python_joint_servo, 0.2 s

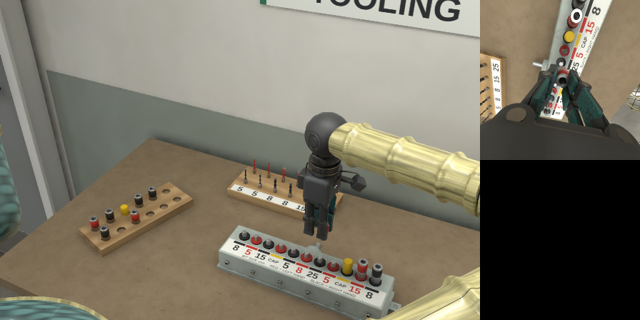R joints 145 71 35 117 -76 -81 -21, 605 -445 168, 0 1 -100, -85 53 0, 20. Torso joints 624. Base. Camera -268 -241 942, 83 -4 -56, -5 -100 -2
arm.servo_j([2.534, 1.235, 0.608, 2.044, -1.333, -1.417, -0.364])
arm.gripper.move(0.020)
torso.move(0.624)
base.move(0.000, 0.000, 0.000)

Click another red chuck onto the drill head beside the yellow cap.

arm.servo_j([2.549, 1.294, 0.577, 2.055, -1.382, -1.437, -0.397])
arm.gripper.move(0.000)
